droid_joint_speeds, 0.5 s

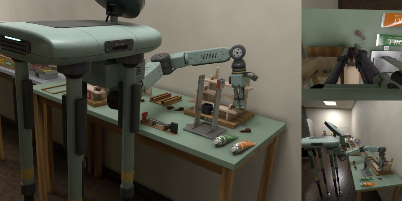R joints -19 101 77 86 76 92 19, 727 -285 114, 1 -21 -98, -100 -2 -1, 15. Torso joints 616. Base. Camera -728 -875 594, 75 58 -31, 63 -78 6

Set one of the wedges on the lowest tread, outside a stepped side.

[0.02, -0.01, 0.01, -0.02, -0.01, 0.00, 0.02, 1.00, 0.000, 0.000, 0.000, 0.000]
